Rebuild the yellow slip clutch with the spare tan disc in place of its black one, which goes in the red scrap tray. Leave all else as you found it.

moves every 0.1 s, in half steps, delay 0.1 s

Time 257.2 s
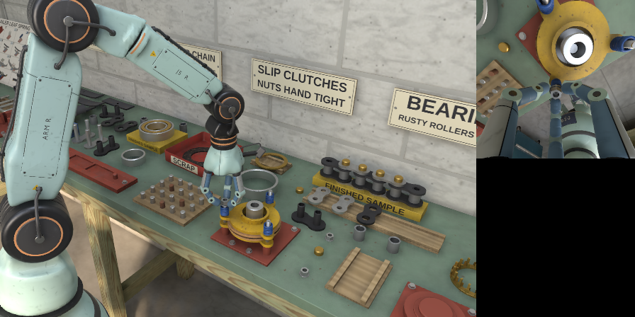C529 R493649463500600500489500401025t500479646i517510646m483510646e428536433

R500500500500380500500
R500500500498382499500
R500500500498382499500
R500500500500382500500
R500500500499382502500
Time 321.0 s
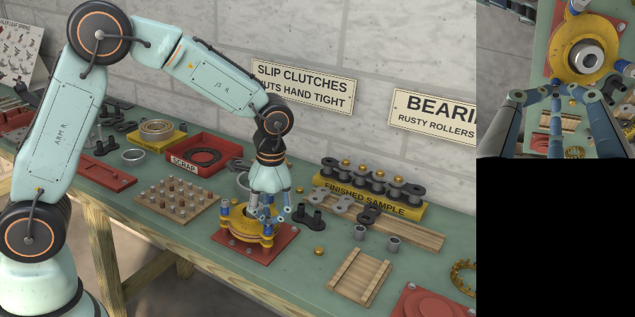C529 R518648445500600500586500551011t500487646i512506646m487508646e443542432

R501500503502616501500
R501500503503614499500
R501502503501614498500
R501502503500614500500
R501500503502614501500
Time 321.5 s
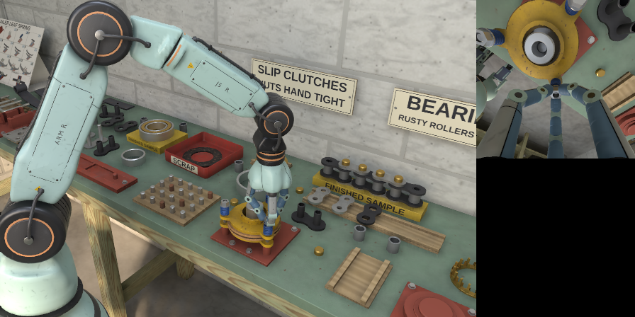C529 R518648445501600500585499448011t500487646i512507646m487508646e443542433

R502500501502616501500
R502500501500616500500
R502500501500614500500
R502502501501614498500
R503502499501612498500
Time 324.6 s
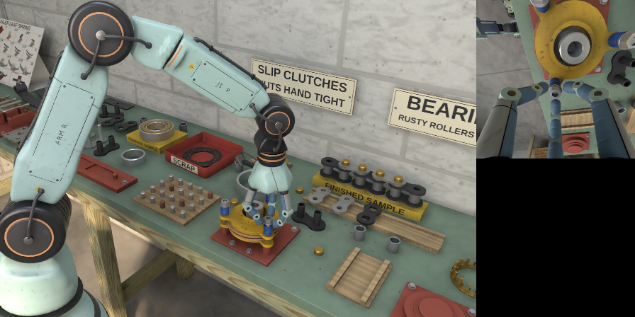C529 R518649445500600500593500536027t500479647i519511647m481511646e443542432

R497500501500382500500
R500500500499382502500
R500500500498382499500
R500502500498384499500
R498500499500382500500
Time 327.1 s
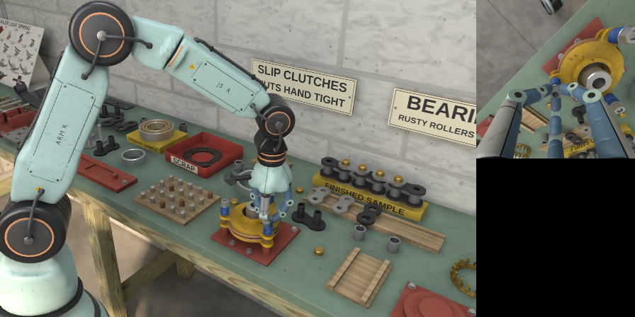C529 R518649445500600500541500591011t500486647i512507647m489507646e444542433

R500500500501618498500
R500500500502616501500
R499500502502616501500
R499500502500616500500
R499500502501616498500
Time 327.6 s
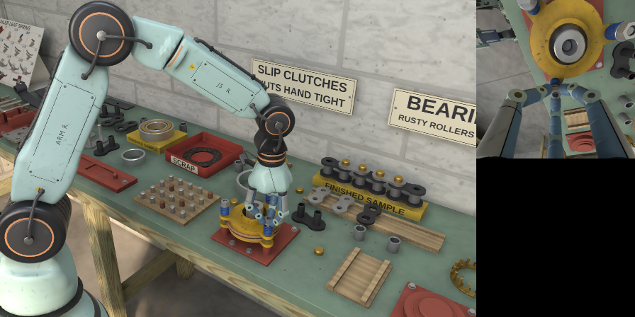C529 R518649445500600500600500505011t500486647i512507647m488507646e443542433

R499500502501618498500
R499500502502618501500
R500500500502616501500
R500500500501614498500
R499500502501616498500
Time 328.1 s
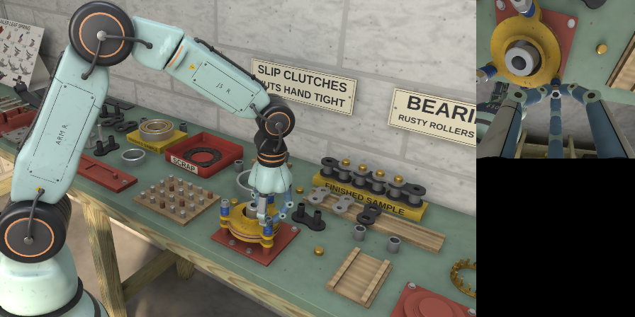C529 R518649445500600500549500413011t500486647i512507647m488507646e444542433

R501500503500614500500
R502500501502614501500
R500500500501616498500
R500500500501616498500
R500500500500616500500
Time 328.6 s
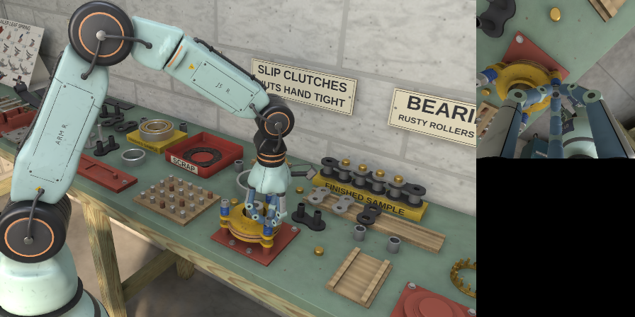C529 R518649445500600500436500423011t500486646i512507647m489507646e443542433

R500500500500608500500i484489490m514489491
R500500500500566500500
R500500500500526500500
Rt500512495i486491492m512491493
Rt500510496i489492493m510492494
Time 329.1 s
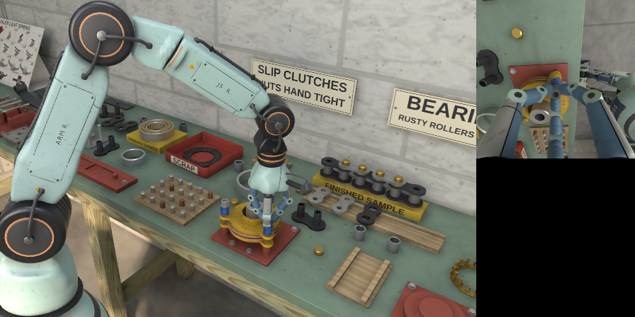C529 R518649445500600500406500466011t500486647i512507647m488507646e443542433

Rt500507497i491494495m507494496
R500500500500496500500t500503499i497498499m503498499
R502500501500488500500t500499500i501500500m499501500
R500500500500448500500t500497500i502501500m498502500
R500500500500406500500t500495499i504502499m496502499
R500500500500386500500t500493499i506503499m494503500
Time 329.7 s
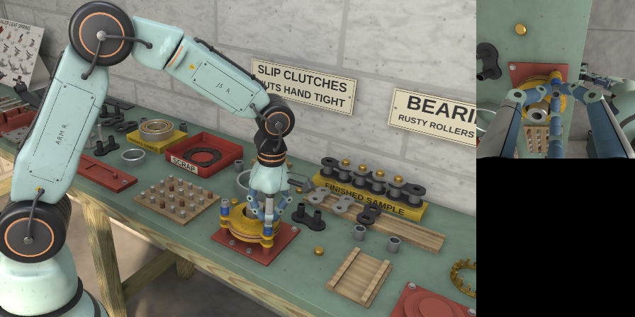C529 R518649445500600500414500449016t500484647i514509647m486508647e443542433

R500500500500382500500t500496499m495503500
R500500500500382500500t500498500i503501500m498502500
R500500500500382500500
R500500500500382500500
R500500500498382499500i499500500
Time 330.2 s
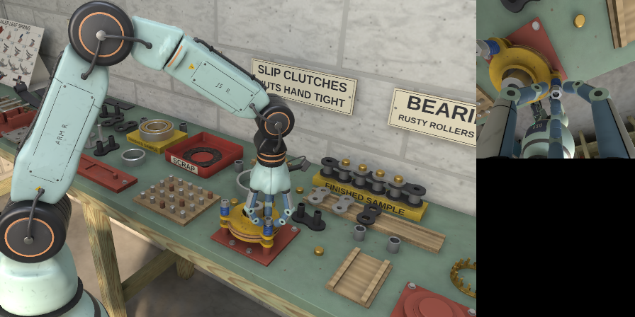C529 R518649445500600500506500400027t500478646i519511647m482511646e443542433

R500500500498382499500
R500500500500382500500
R500500500499382502500
R500502500499384502500
R500502500500380500500
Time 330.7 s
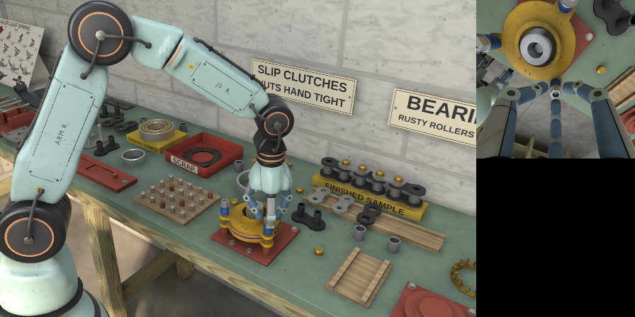C529 R518649445500600500592500461027t500478647i518511646m482511646e443542433

R500500500500382500500
R500498500498384499500
R502500501498382499500
R500500500500382500500
R500500500499382502500
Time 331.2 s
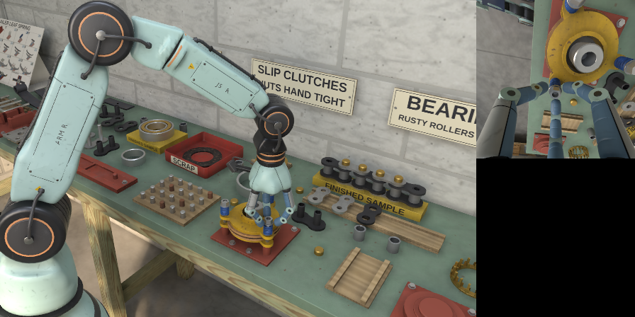C529 R518649445501600500568500574027t500478647i518511646m482511646e443542432

R500500500498382499500
R500500500498382499500
R500500500500382500500
R500500500499390502500
R500500500500432500500
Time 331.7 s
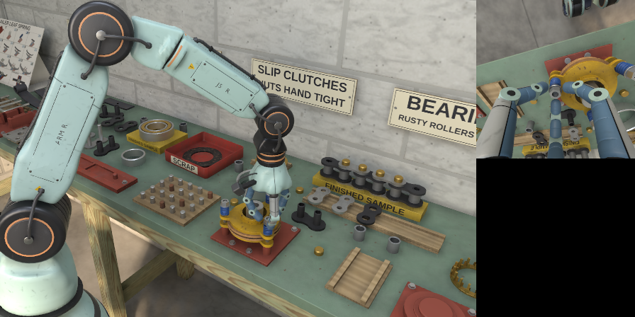C529 R518649445500600500474500597027t500478647i518511646m482511646e443542433

hold
hold
hold
R500500500498450499500t500505500i496497500m503498500
R500500500498408499500
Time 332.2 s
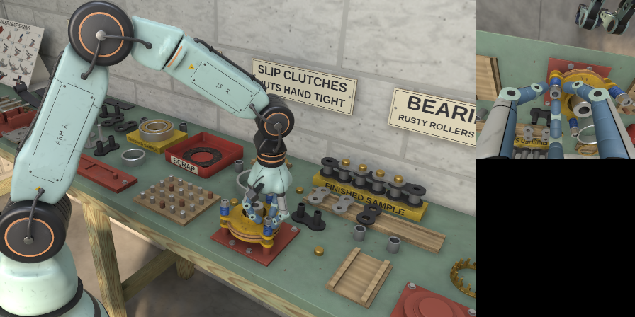C529 R518649445500600500442500581026t500478647i518511646m482511646e443542433

R500500500500426500500t500505500i496497500
R500500500500466500500t500505500i496497500m503498500
R500500500500508500500t500505500i496498500m503498500
R500500500500542500500t500500499i499500500m503498501
R500500500500566500500t500499499m503498500
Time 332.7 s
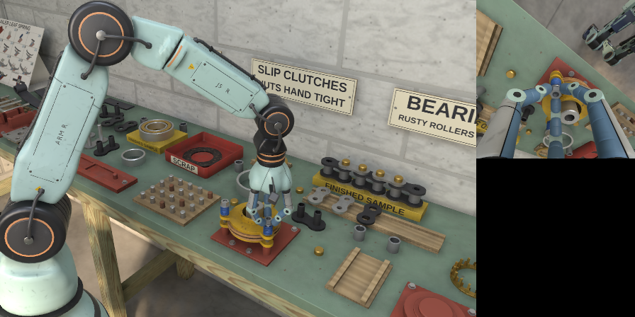C529 R518649445501600500415500553015t500485647i514508647m486508646e443542433

R500502500500578500500i500500499m504497500
R500500500500592500500t500506498i492496496m505497497
R500500500502602501500t500511496i486493493m510493494
R500500500502606501500t500515494i482490490m515490490
R500500500500608500500
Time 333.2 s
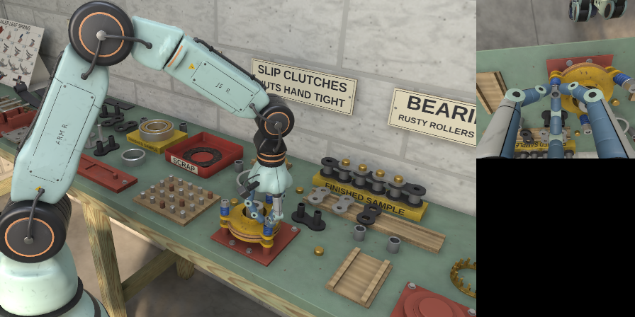C529 R518649445500600500477500597013t500485646i513507646m488508647e443542433

R502500501500608500500m515490490
R502500501500606500500
R500500500500608500500
R500500500501608498500
R500500500501608498500
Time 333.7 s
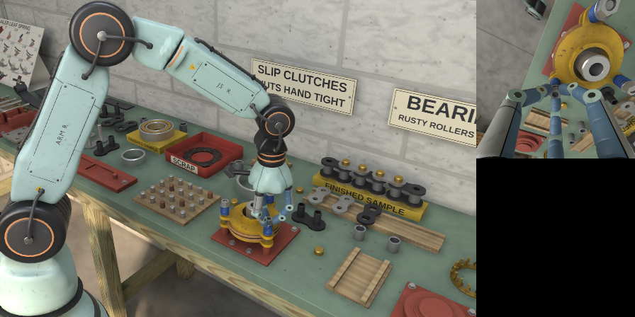C529 R518649445500600500578500562012t500486647i512507646m488507646e443542433

R500500500502608501500
R500500500502608501500
R500500500500610500500
R500500500500608500500
R500500500501610498500t500513493i485490491
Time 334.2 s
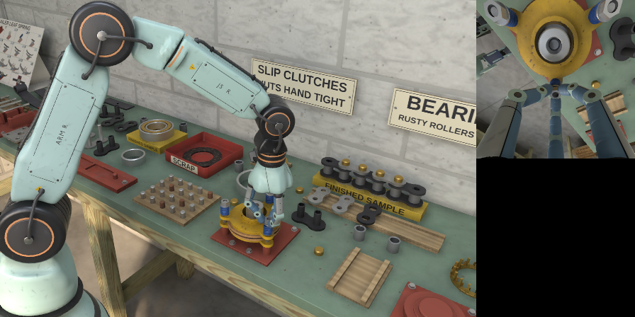C529 R518649445500600500597500476012t500486647i512507646m488507646e444542433

R500500500501610498500
R500500500500608500500
R500500500500608500500
R500500500500610500500
R500500500500606500500
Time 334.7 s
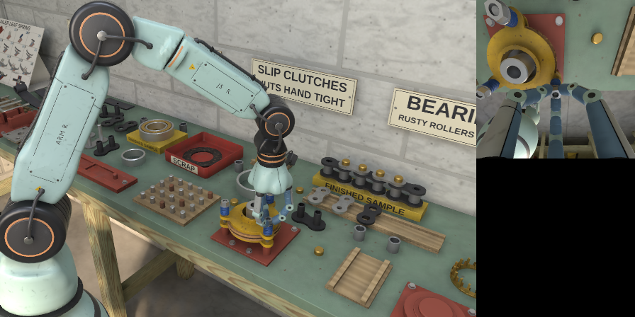C529 R518649445500600500529500404012t500486646i512507646m488507646e444542433

R500500500501606498500
R500500500501608498500
R500500500502608501500
R500500500502610501500
R499500502500602500500
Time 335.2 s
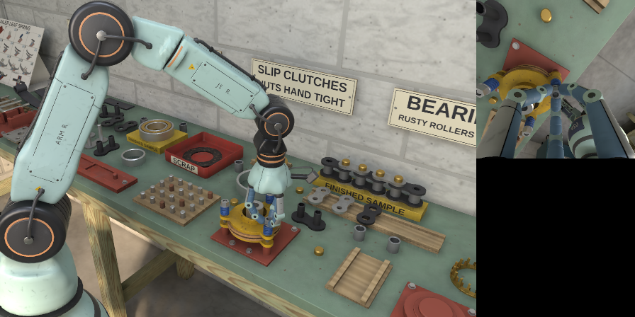C529 R518649445500600500434500425012t500486646i512507646m488507646e444542433

R499500502500562500500
R502500501500522500500
hold
Rt500509496i491493495m510491493
Rt500507497i492494496m509493495
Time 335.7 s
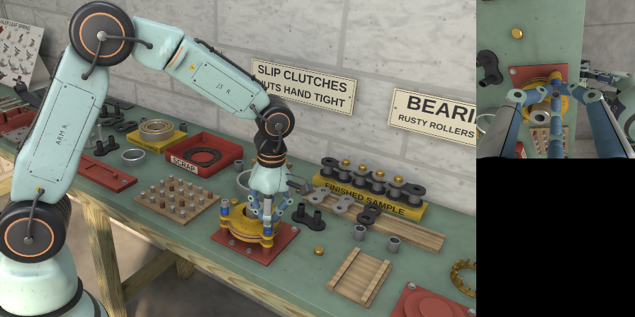C529 R518649445500600500406500465012t500486646i512507646m488507646e444542433

R499500502500498500500t500502499i497498499m503498498
R499500502500488500500t500499500i501500500m499501500
R500500500500448500500t500497500i502501500m497502500
R500500500500406500500t500495500i504502500m496502500
R500500500500388500500t500494500i505503499m495503500
R500500500500382500500t500496500m496502500
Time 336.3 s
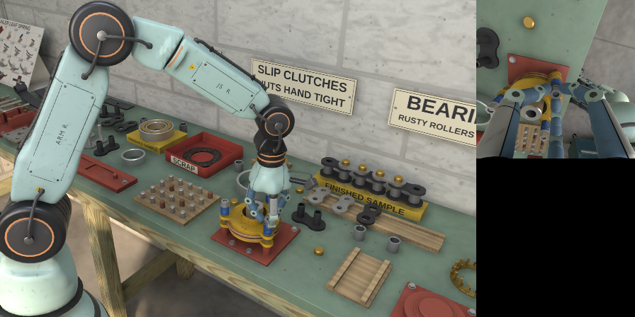C529 R518649445500600500426500433019t500483647i515508647m485509647e444542433

R500500500500382500500m498501500
R500500500500382500500
R500500500498384499500
R500500500498382499500
R500500500499380502500
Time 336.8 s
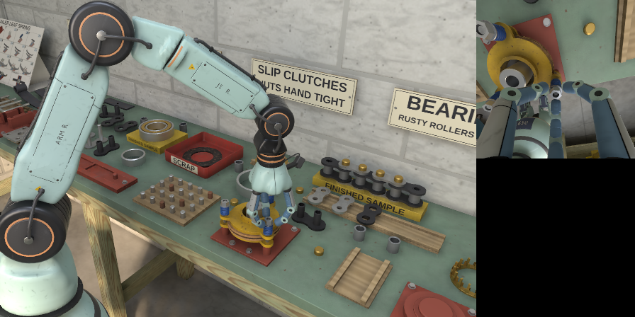C529 R518649445501600500527500404027t500479647i519511646m482511647e443542433

R500502500499384502500
R500502500500384500500
R500500500500382500500
R500498500500384500500
R500500500500384500500
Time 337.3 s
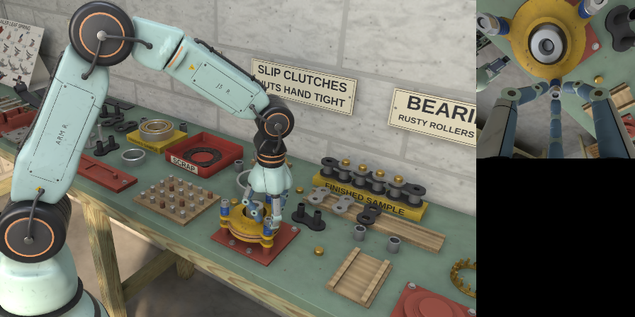C529 R518649445500600500599500483027t500479647i519511646m482511647e444542433

R500500500498382499500
R500500500498384499500
R500500500497382501500
R500500500499384502500
R500500500500382500500
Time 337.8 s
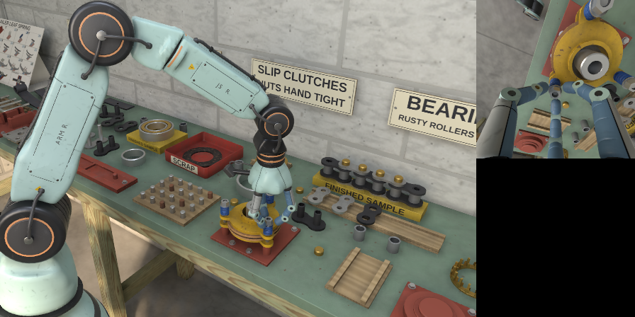C529 R518649445500600500559500580027t500479647i519511646m482511647e444542433

R500500500500382500500
R500500500498382499500
R502500501498392499500
R500500500500432500500
R500500500500476500500
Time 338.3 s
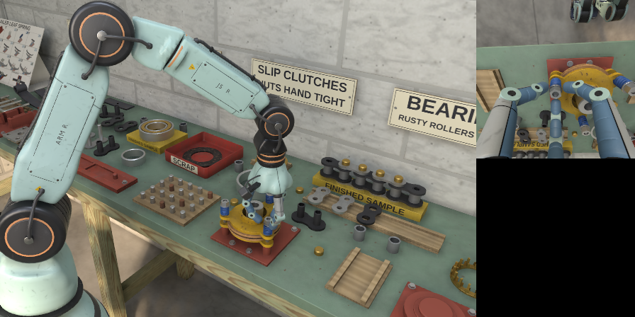C529 R518649445500600500455500590027t500479647i519511646m482511647e444542433

hold
R500500500
R500500500500494500500t500505500i497498501m504497500
R500500500500452500500
R500500500500410500500t500505500i496498500m504497500
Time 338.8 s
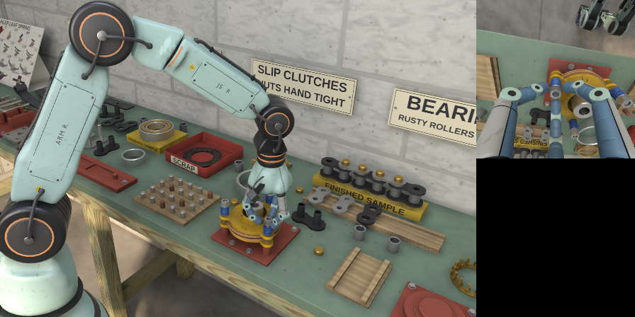C529 R518649445500600500444500583025t500480647i519511646m482510647e444542433

R500500500500414500500t500505500i495497500m505497500
R500500500500444500500t500505500i495497500
R500500500500492500500t500500499i495497500m505497500
R500500500500536500500t500503498i496497498m504498498
R500502500500564500500t500509496i490494494m510495494
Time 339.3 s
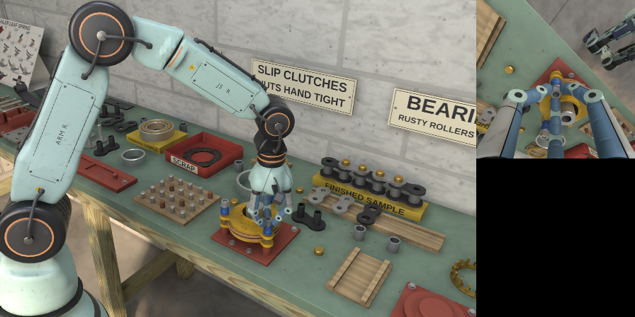C529 R518649445500600500410500543014t500485647i514508648m487507648e444542433

R500502500500580500500t500514494i484492490m515491490
R500502500500594500500t500514493i483492489m516490489
R500500500500606500500i485493491m515489490
R500500500500608500500
R500500500502612501500
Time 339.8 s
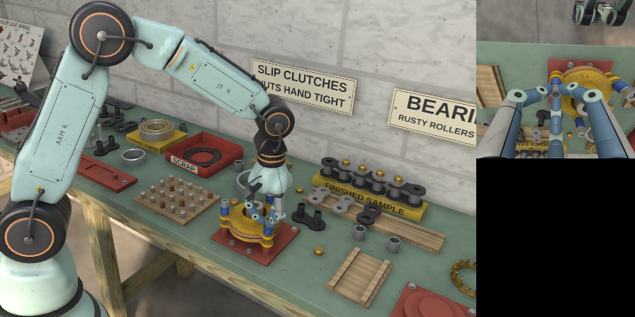C529 R518649445500600500467500594011t500486646i512506646m489507646e444542433

R500500500503610499500
R500500500500610500500
R499500502500610500500
R499500502500612500500
R500500500500612500500
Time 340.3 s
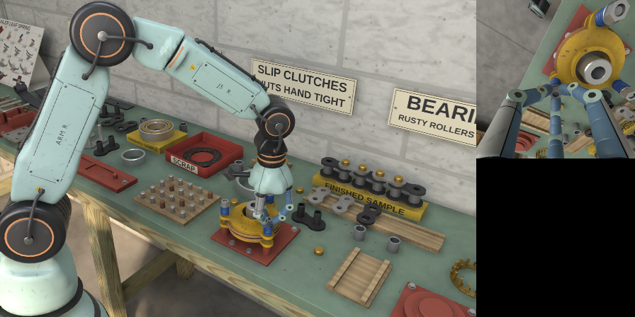C529 R518649445500600500565500576011t500486646i512507646m489507646e444542433

R502500501501612498500
R501500503501612498500
R501500503503610499500
R502500501502610501500
R502500501500610500500
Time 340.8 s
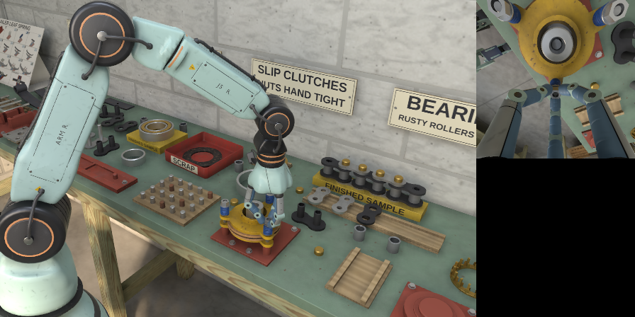C529 R518649445500600500598500481011t500486646i512507646m488506646e444542433

R502500501500612500500
R502500501501610498500
R502500501501612498500
R502500501501612498500i486492492m516489489
R502500501501612498500
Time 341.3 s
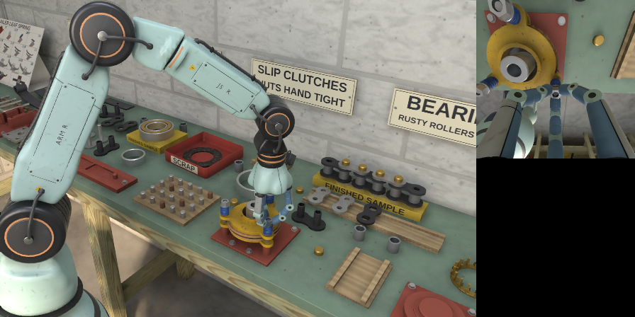C529 R518650445500600500533500406011t500486646i512507646m488506646e444542433

R502500501500610500500
R502500501502612501500
R502500501501612498500
R500500500501612498500
R502500501500604500500
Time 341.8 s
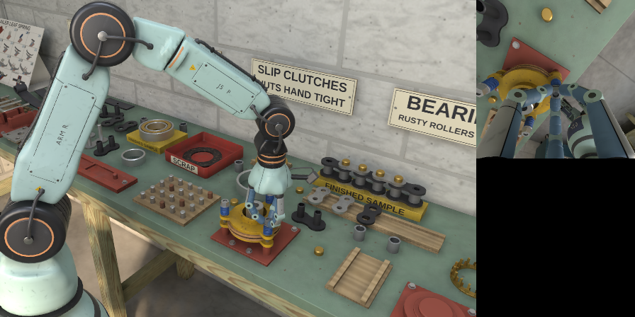C529 R518650445500600500427500432011t500487646i512507646m488506646e444542433

R502500501500564500500
hold
hold
R502500501500500500500
hold
Rt500510495i490493494m512491492
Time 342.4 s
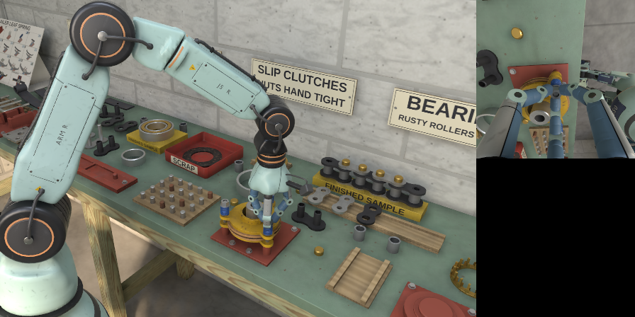C529 R518650445500600500406500465011t500487646i512507646m488507646e444542433

R500500500500498500500t500503499i496498499m504497498
R500500500500488500500t500499500i501500500m499500500
R500500500500448500500t500497500i503501500m497501500
R500500500500408500500t500495500i504502500m496502500
R500500500500392500500t500494500i506503500m495504500
R500500500500390500500
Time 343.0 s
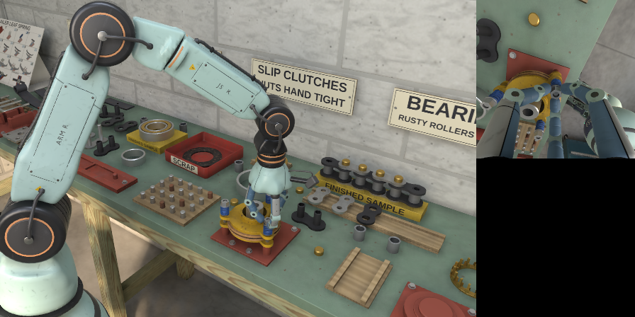C529 R518650445500600500433500426020t500482647i516510647m484508647e444542433

R500502500500388500500i502501500m498502500
R500500500500386500500
R500500500500386500500
R500500500500386500500
R500500500498388499500
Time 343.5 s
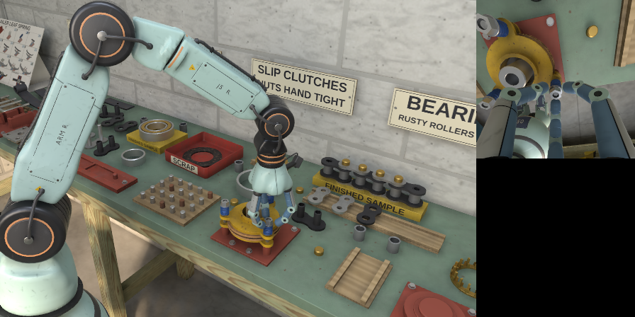C529 R518650445500600500533500406027t500479647i519511647m481511647e444542433

R500500500498390499500
R500500500499386502500
R500500500499386502500
R500500500500386500500
R500500500500386500500
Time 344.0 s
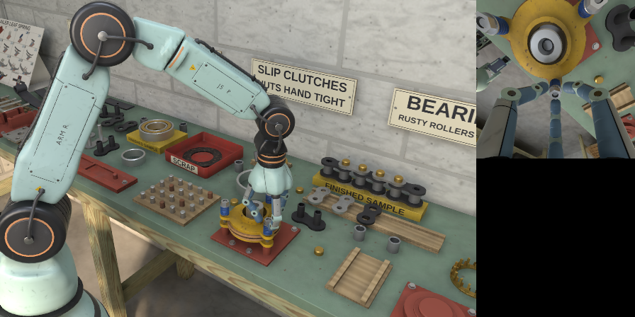C529 R518650445500600500599500483027t500479647i519511647m481511647e444542433

R500500500500388500500
R500500500498386499500
R500500500498386499500
R500500500500396500500
R500500500500434500500
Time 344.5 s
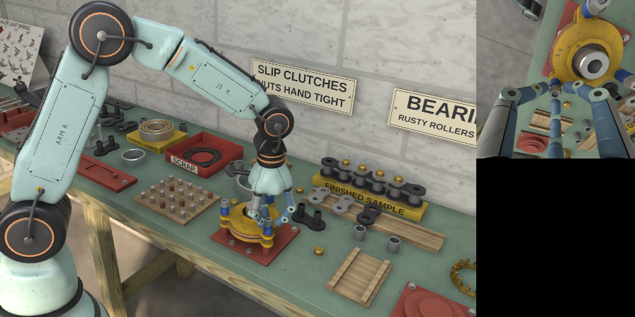C529 R518650445501600500563500578027t500479647i519511647m481511647e444542433

R500500500500476500500
hold
hold
R501500498498452499500t500505500i496497500m505497500
R501500498498408499500
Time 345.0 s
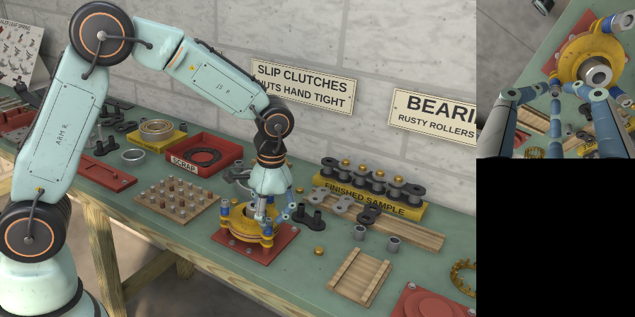C529 R518650445501600500533500594025t500480647i518511647m482510647e444542433

R500500500499422502500t500505500i496497500m505497500
R500500500499462502500t500505500i496497500m505497500
R502500501500506500500t500505500i496498500m505497500
R500500500500542500500t500501499i498499499m502499499
R500502500500566500500t500506496i492496495m507496495
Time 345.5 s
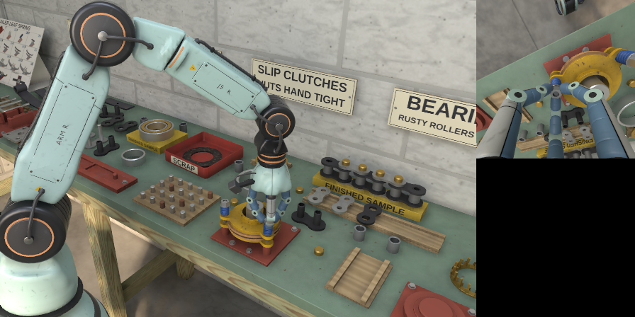C529 R518650445500600500506500600014t500485647i514508647m488507648e444542433

R500502500500578500500t500510494i486493492m513492491
R500500500501592498500t500513494i483492491m516489490
R500500500501604498500m515490491
R500500500502608501500i484493491m514490491
R502500501502608501500t500512494i486493492
